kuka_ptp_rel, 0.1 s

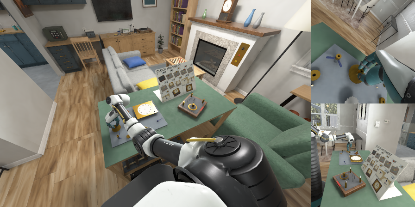R joints 40 -9 61 29 -91 -73, 555 -46 51, 0 0 -100, 14 99 0, 7, tips 15 35 124, 24 59 125, 6 55 125, -10 40 66, -21 39 59. Torso joints 444. Base. Head -35 46. Camera 59 -49 698, 57 -40 -72, -58 -81 0

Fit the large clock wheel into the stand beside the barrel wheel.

PTP_REL {A1 -0.16, A2 -0.08, A3 0.67, A4 -0.08, A5 -0.44, A6 0.25}
GRIP(0.0)
SET_little({little_x 1.0, little_y 0.0, little_z -1.3})
